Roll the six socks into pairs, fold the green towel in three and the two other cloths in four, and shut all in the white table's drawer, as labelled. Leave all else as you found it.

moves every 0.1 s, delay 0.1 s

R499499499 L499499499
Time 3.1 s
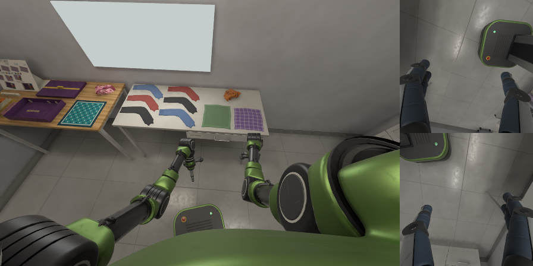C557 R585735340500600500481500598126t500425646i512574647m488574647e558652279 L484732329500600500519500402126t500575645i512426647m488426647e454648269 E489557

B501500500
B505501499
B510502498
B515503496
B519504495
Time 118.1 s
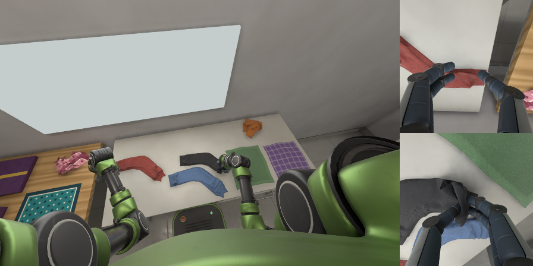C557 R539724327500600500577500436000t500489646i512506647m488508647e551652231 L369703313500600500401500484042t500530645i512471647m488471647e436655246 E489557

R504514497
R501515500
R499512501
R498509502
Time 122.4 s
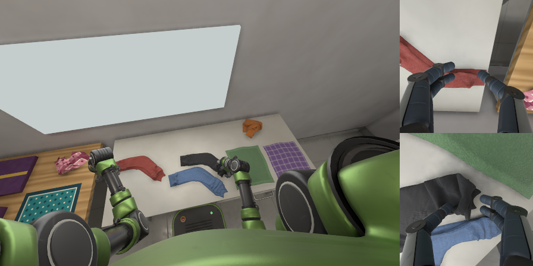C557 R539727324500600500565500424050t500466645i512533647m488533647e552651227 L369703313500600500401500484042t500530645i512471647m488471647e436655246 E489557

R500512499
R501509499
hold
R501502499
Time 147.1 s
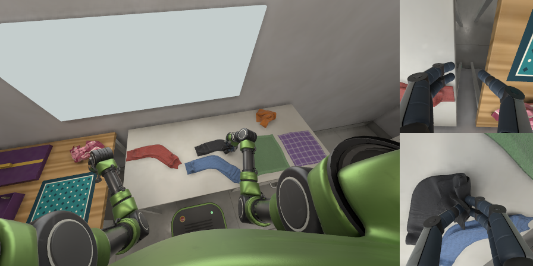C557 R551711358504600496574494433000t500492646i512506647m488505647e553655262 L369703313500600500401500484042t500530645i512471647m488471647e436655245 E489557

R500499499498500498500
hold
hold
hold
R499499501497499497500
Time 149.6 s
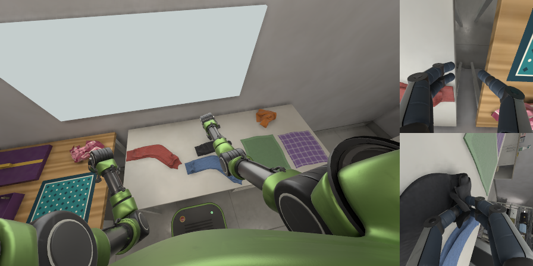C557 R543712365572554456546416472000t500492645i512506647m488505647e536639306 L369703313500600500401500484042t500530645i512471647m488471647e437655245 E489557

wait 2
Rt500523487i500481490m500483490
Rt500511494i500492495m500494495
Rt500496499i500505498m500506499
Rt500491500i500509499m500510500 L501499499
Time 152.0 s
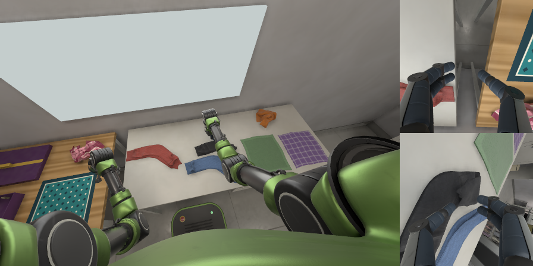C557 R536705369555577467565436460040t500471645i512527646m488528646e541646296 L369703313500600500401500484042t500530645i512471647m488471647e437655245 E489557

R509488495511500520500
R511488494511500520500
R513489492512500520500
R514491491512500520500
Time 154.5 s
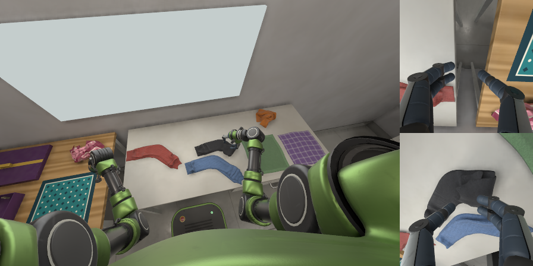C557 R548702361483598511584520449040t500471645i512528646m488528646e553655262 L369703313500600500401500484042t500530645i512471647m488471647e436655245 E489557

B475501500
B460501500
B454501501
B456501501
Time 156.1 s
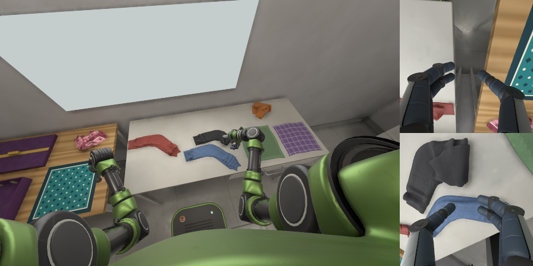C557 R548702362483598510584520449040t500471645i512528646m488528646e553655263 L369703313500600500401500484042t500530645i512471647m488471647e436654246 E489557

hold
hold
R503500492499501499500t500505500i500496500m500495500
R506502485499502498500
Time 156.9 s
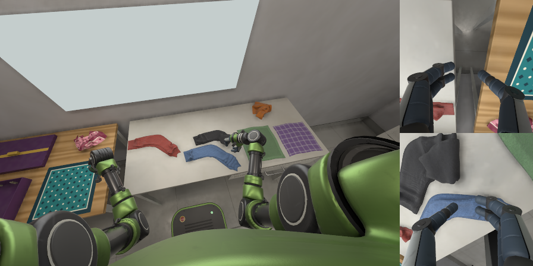C557 R551703355487599509583516446031t500476645i512524646m488523646e552655256 L369703313500600500401500484042t500530645i512471647m488471647e436655245 E489557

R515506463496505494500t500505499i500497499m500497499
R515506463496505494500t500498501i500500501m500500501
R515506463495505495500
R515506465495505495500t500498501m500501501
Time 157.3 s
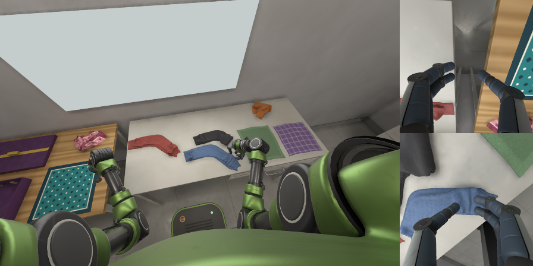C557 R556706342495600505580507440026t500479645i512522646m488521646e548654245 L369703313500600500401500484042t500530645i512471647m488471647e436655246 E489557

R513505470496504496500
R509504478497503496500
R506502487
hold
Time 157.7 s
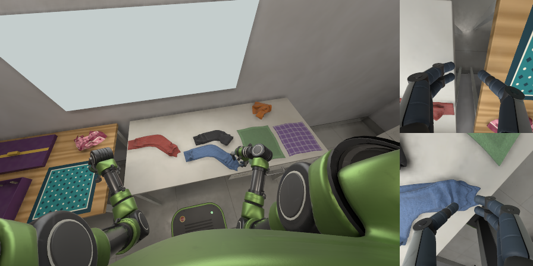C557 R560707333499600501577501437028t500477646i512522647m488522647e546654240 L369703313500600500401500484042t500530645i512471647m488471647e436655246 E489557

R501500498500501500500
hold
hold
hold
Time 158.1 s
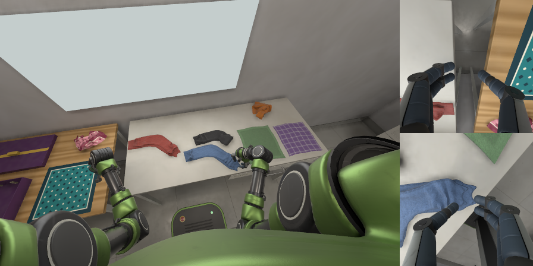C557 R561707331500600500577500436028t500477646i512522647m488522647e545653239 L369703313500600500401500484042t500530645i512471647m488471647e436655246 E489557

R499502500
R499505500501500501500
R497509501
R497511501502500502500
R496513501
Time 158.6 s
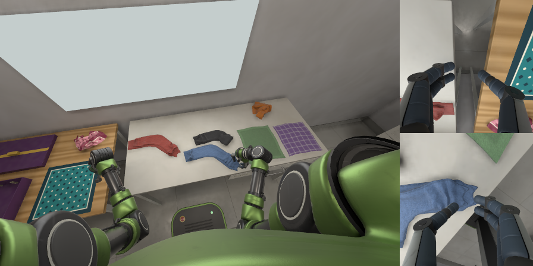C557 R560709332499600501577501436028t500477646i512522647m488522647e545653239 L369703313500600500401500484042t500530645i512471647m488471647e436655246 E489557

R497513501
R498514501501500501500
R499514501
R500514500
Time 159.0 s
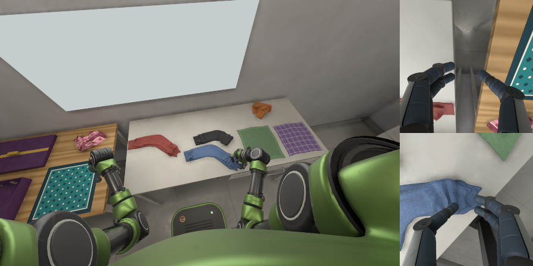C557 R559714333498600502577503436028t500477646i512522647m488522647e546653239 L369703313500600500401500484042t500530645i512471647m488471647e436655246 E489557

R500513499
R500511499
R500508499
R500505499
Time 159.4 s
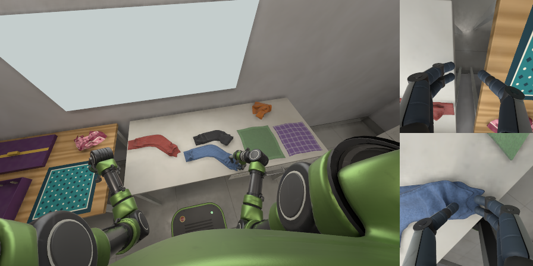C557 R559718333497600502577504436028t500477646i512522647m488522647e546653239 L369703313500600500401500484042t500530645i512471647m488471647e436655246 E489557

hold
hold
Rt500504500i500495500m500495500
Rt500505500
Rt500505500i500494500m500494500
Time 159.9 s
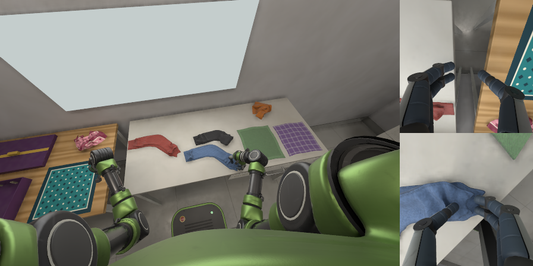C557 R559719333497600503577504436024t500479646i512521647m488520647e546653239 L369703313500600500401500484042t500530645i512471647m488471647e436655246 E489557

R501501499t500505500i500494500m500494500
Rt500505500i500494500m500494500
Rt500505500i500494500m500494500
Rt500505500i500494500m500494500
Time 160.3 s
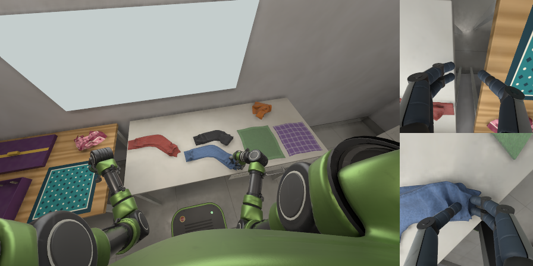C557 R559719333497600503577504436014t500483646i512515647m488514647e546653239 L369703313500600500401500484042t500530645i512471647m488471647e437655246 E489557

Rt500505500i500494500m500494500
R501501499t500505500i500494500m500494500
Rt500505500i500494500m500494500
Rt500505500i500494500m500493500
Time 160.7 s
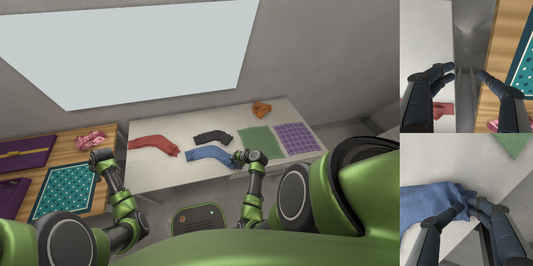C557 R559719333497600503577504436003t500488646i512509647m488508647e546653239 L369703313500600500401500484042t500530645i512471647m488471647e437655246 E489557

Rt500501499i500493499m500493499
Rt500507497i500494497m500493497
Rt500517492i500487493m500486493
Rt500526486i500481489m500480488
Rt500528485i500480489m500479488
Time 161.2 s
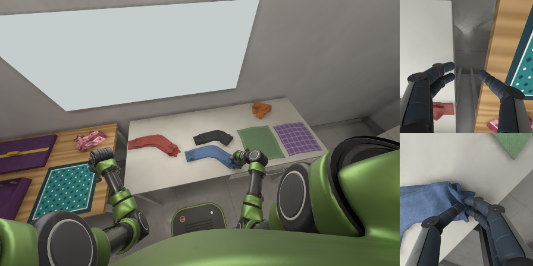C557 R559719333497600503577504436000t500490646i512504647m488504647e546653239 L369703313500600500401500484042t500530645i512471647m488471647e436655246 E489557

Rt500527485
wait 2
R500498499499499499500
R500495500498500498500
R499491500497500496500
R499487501496500495500
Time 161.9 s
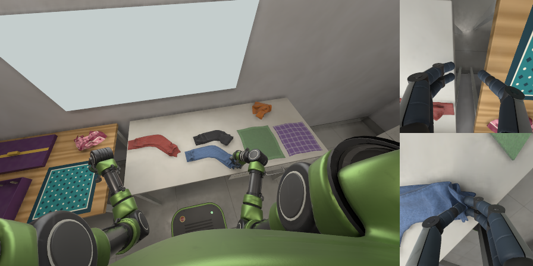C557 R559718333499600501577501436000t500490645i512504647m488504647e546654239 L369703313500600500401500484042t500530645i512471647m488471647e436655246 E489557

R498485501495500494500
R498485501495500494500
R498488501496500495500
R499491500497500496500
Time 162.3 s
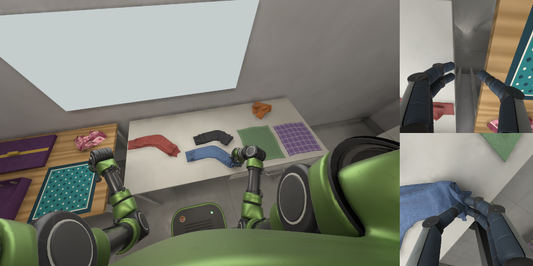C557 R558713333506600496576493436000t500491645i512504647m488504647e548654241 L369703313500600500401500484042t500530645i512471647m488471647e436655246 E489557

R500494500498500498500
hold
R500499500
hold
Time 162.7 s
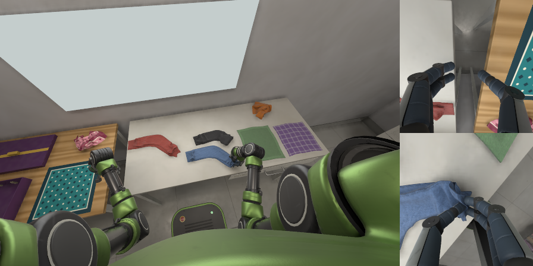C557 R558712333508599494576490436000t500491645i512504647m488504647e548654241 L369703313500600500401500484042t500530645i512471647m488471647e436655246 E489557

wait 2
R499499500497500497500
R497498501495500494500
R495498504491500490500
R493498505489500487500
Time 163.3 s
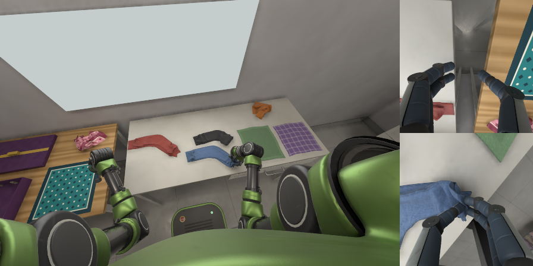C557 R558712334510599491576486436000t500491645i512504647m488504647e549654243 L369703313500600500401500484042t500530645i512471647m488471647e436655246 E489557

R491499507488500485500
R490499508487500484500
R489500509488500485500
R488501510488500485500
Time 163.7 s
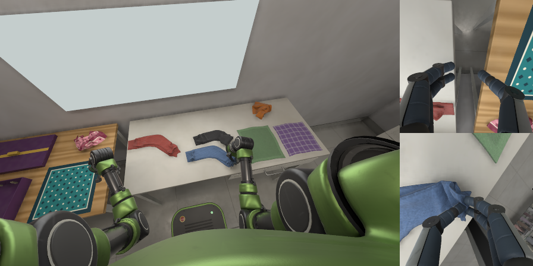C557 R555711335526594478572466440000t500491645i512504647m488504647e552655250 L369703313500600500401500484042t500530645i512471647m488471647e436655246 E489557

R487503510489500486500
R487505510489500487500
R488507509490500488500
R490509508491500490500
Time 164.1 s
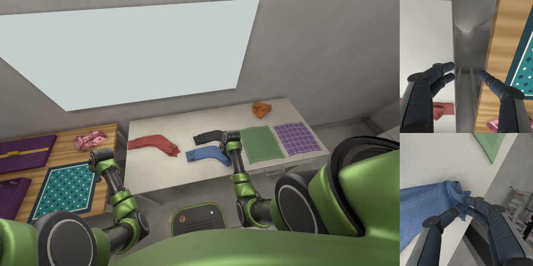C557 R552712339541585466565447446000t500491645i512504647m488504647e551655262 L369703313500600500401500484042t500530645i512471647m488471647e437655246 E489557

R493508505494500493500
R496507503496500496500
hold
R500502500
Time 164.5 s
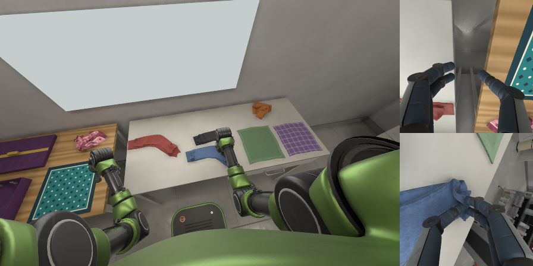C557 R549715340549577459559436451000t500491645i512504647m488504647e549654270 L369703313500600500401500484042t500530645i512471647m488471647e437655245 E489557

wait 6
R501500500
hold
hold
hold
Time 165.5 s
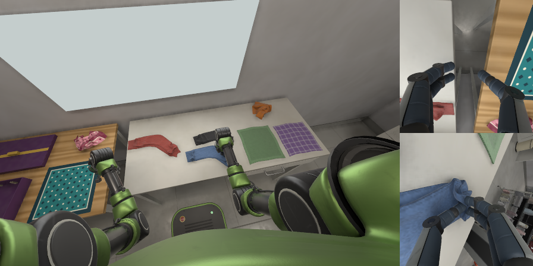C557 R549716341549577459559436451000t500491645i512504647m488504647e549654271 L369703313500600500401500484042t500530645i512471647m488471647e437655245 E489557

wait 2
Rt500525486
Rt500519490i500486492m500486492
Rt500504496i500501497m500501497
Rt500492500i500512499m500512499
Rt500489501i500513500m500514500
Rt500488502i500513501m500514501
Rt500494501i500507501m500507501
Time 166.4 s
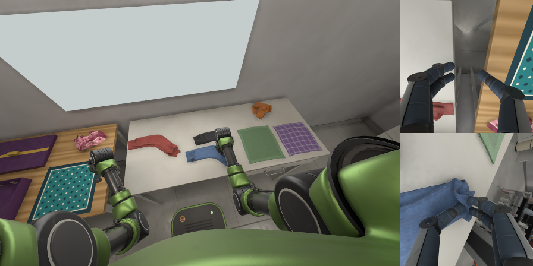C557 R549716341549577459559436451013t500484645i512515646m488515646e549654271 L369703313500600500401500484042t500530645i512471647m488471647e437655245 E489557

Rt500498500i500502500m500502500
Rm500499500
Rt500501500i500499500
hold
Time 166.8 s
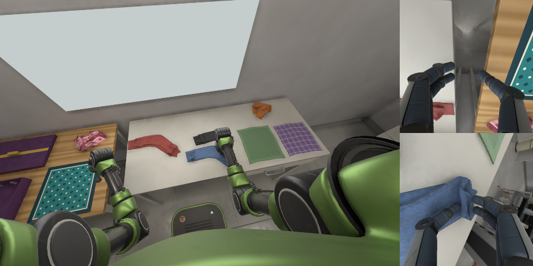C557 R549716341549577459559436451021t500481645i512519646m488519647e549654271 L369703313500600500401500484042t500530645i512471647m488471647e437655245 E489557

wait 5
R499499500503500503500
R497500502506500506500
R495500504509500511500
R492501506511500513500
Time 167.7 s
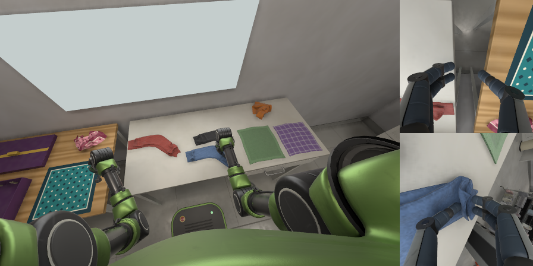C557 R548716342545581463562442448019t500481645i512518646m488518647e550654269 L369703313500600500401500484042t500530645i512471647m488471647e437655245 E489557

R490500507512500514500
R489500508511500513500
R489499509510500511500
R488499510508500509500
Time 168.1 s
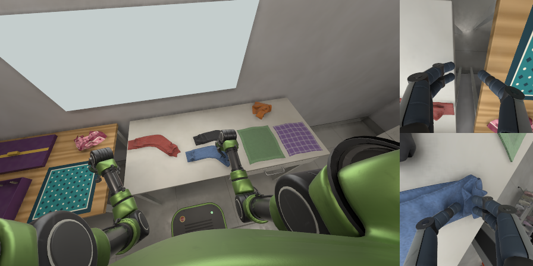C557 R545716345533590472569457442019t500482645i512518646m488518647e551655265 L369703313500600500401500484042t500530645i512471647m488471647e437655245 E489557

R488499510507500508500
R488499510506500507500
R489496508505500506500
R491493507504500505500
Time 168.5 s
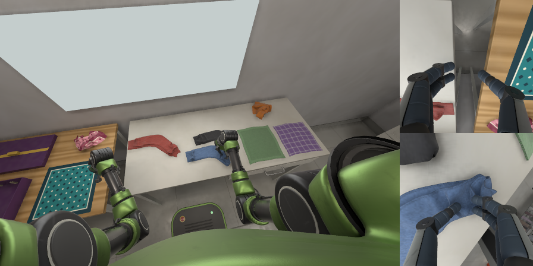C557 R540716348525595480573468439019t500482645i512518646m488518647e551655263 L369703313500600500401500484042t500530645i512471647m488471647e437655245 E489557

R493489505504500505500
R496486503504500505500
R500484500504500505500
R504485496505500506500
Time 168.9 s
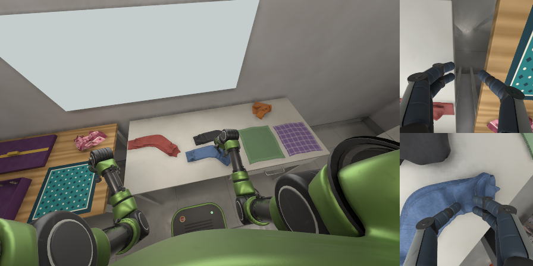C557 R538712350519597485575476438019t500481645i512518646m488518647e551655262 L369703313500600500401500484042t500530645i512471647m488471647e437655245 E489557

R508486493505500507500
R510488491506500507500
R512490490505500507500
R512491490505500506500
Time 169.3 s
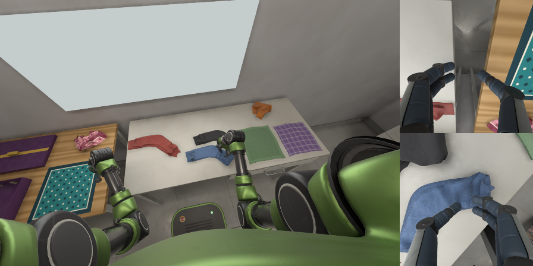C557 R540708349512599490576484437019t500481645i512518646m488518647e552655258 L369703313500600500401500484042t500530645i512471647m488471647e437655245 E489557

R513492489505500506500
R513493489506500506500
R514495488506500507500
R514497487506500507500
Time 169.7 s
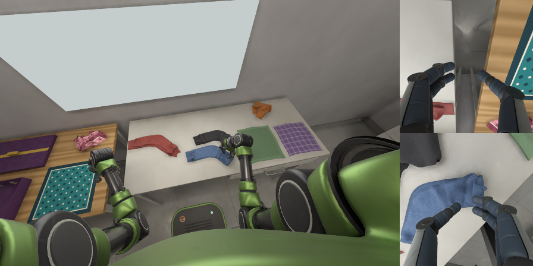C557 R544706345505600496577494436019t500481645i512518646m488518647e552655251 L369703313500600500401500484042t500530645i512471647m488471647e437655246 E489557

R515498487506500508500
R515500487506500507500
R515501488507500508500
R514502488506500507500
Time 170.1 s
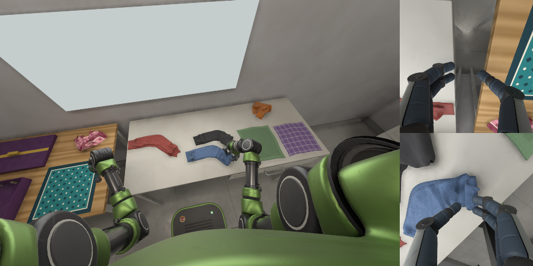C557 R548705342496600503577505436019t500481645i512518646m488518647e550654244 L369703313500600500401500484042t500530645i512471647m488471647e436655246 E489557

R514503488506500507500
R513503488506500507500
R511503490505500506500
R508503493504500504500
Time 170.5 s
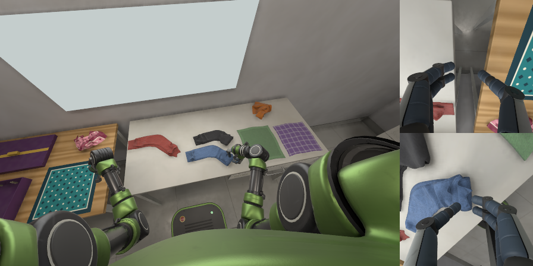C557 R553706338487598511576517437019t500481645i512518646m488518647e546653239 L369703313500600500401500484042t500530645i512471647m488471647e436655246 E489557

R505502496502500502500
hold
hold
hold
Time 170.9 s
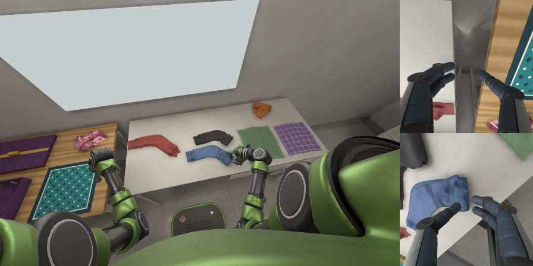C557 R554707337485598513575520437019t500481645i512518646m488518647e545653238 L369703313500600500401500484042t500530645i512471647m488471647e436655246 E489557

R502500497503500503500t500497500i500502500m500502500
R505501495505500506500
R508503493508499511500i500502500
R510504492511499513500
R510506493512499515500
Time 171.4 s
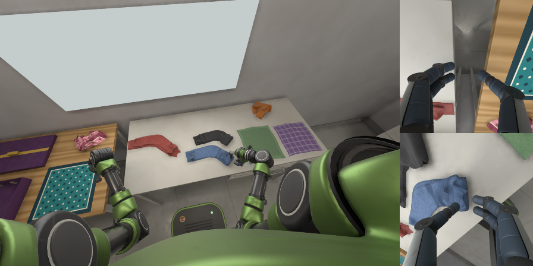C557 R555707336479596517574527439024t500479645i512520647m488520647e543653238 L369703313500600500401500484042t500530645i512471647m488471647e436655246 E489557

R509508493513499515500
R507510495513499515500
R505512496512499515500
R502514499510500513500
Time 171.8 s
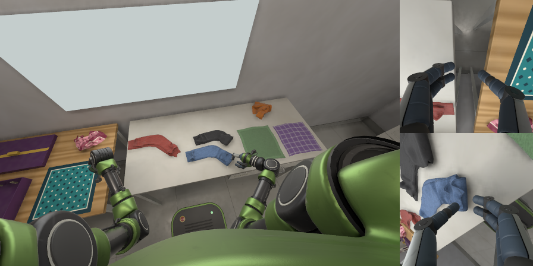C557 R557710334463588530569548445024t500479645i512520647m488520647e539653240 L369703313500600500401500484042t500530645i512471647m488471647e436655246 E489557

R500515501508500510500
R497514503506500507500
R494512504504500505500
R491508506
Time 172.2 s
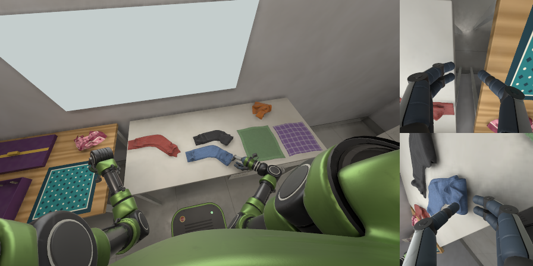C557 R557715335451578539561562451024t500479645i512520647m488520647e541654244 L369703313500600500401500484042t500530645i512471647m488471647e436655246 E489557

R489505507
R488502509
R487501509
R487500509501500500500
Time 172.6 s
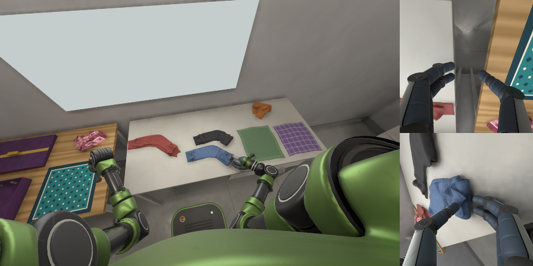C557 R554716337450577540560564452024t500479645i512520647m488520647e542654244 L369703313500600500401500484042t500530645i512471647m488471647e436655246 E489557

R488499509
R491499507
R493499506
hold
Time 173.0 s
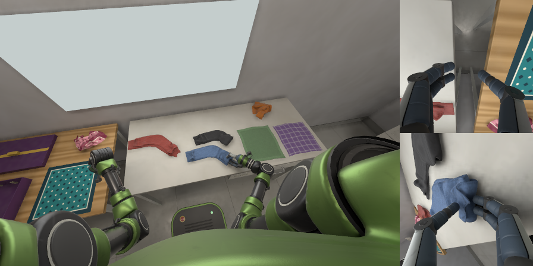C557 R550717341450577540560564452024t500479645i512520647m488520647e543654243 L369703313500600500401500484042t500530645i512471647m488471647e436655246 E489557

hold
hold
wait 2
R499500500t500505500i500495500m500495500
R498500501
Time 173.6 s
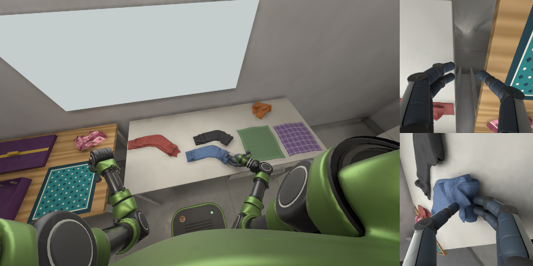C557 R549717341450577540560564452023t500479645i512519647m488519647e543654243 L369703313500600500401500484042t500530645i512471647m488471647e436655246 E489557

Rt500505500i500495500m500495500
R499501500t500505500i500495500m500495500
Rt500505500i500495500m500495500
R500502499t500505500i500495500m500495500
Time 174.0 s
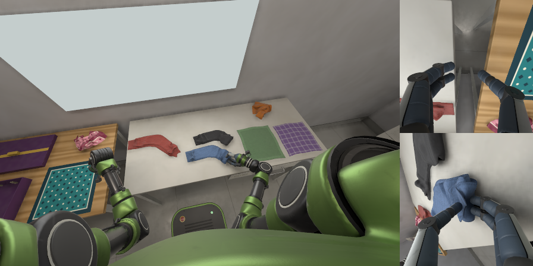C557 R548717342450577540560564452012t500485646i512514647m488514647e543654243 L369703313500600500401500484042t500530645i512471647m488471647e436655246 E489557

R500502499t500505500i500495500m500494500
R500503500t500505500i500495500m500494500
Rt500505500i500495500m500494500
Rt500506499i500494499m500493499
